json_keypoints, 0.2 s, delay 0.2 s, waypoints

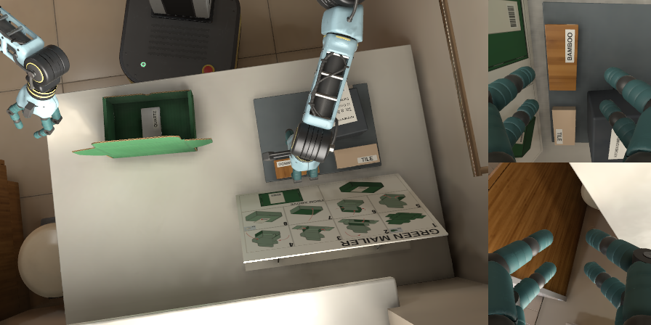R 501 -215 911, 44 -39 -81, 37 90 -24, 29, tips 18 -23 131, 19 23 131, -19 23 131, -19 -22 131. L 519 423 919, 0 0 -100, -97 -25 0, 62, tips 19 39 131, 19 -39 131, -19 -40 131, -19 40 131. Base. Camera 685 307 2134, -12 -1 -99, -10 99 0
{"right": {"points": [448.0, -167.6, 1007.4, 492.0, -237.0, 916.6, 510.0, -192.9, 904.8], "thumb": [18.5, -22.6, 130.7], "index": [18.6, 22.6, 130.9], "middle": [-18.6, 22.6, 131.1], "ring": [-18.6, -22.0, 131.3]}, "left": {"points": [518.5, 422.7, 1039.1, 478.7, 412.5, 919.1, 558.4, 433.6, 919.2], "thumb": [18.6, 39.3, 130.6], "index": [18.6, -39.3, 130.7], "middle": [-18.6, -39.9, 131.3], "ring": [-18.6, 39.6, 131.3]}, "base": [0.0, 0.0, 0.000]}

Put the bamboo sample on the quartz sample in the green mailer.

{"right": {"points": [448.2, -168.1, 1007.1, 492.4, -237.1, 916.2, 510.1, -193.9, 904.7], "index": [18.6, 22.1, 131.4], "middle": [-18.6, 23.0, 131.5]}, "left": {"points": [531.5, 427.3, 978.0, 491.1, 417.3, 858.1, 571.4, 438.1, 858.0], "thumb": [18.6, 40.2, 130.6], "index": [18.6, -40.1, 130.8], "middle": [-18.6, -40.1, 131.2], "ring": [-18.6, 40.3, 131.3]}, "base": [0.1, -0.1, 0.000]}
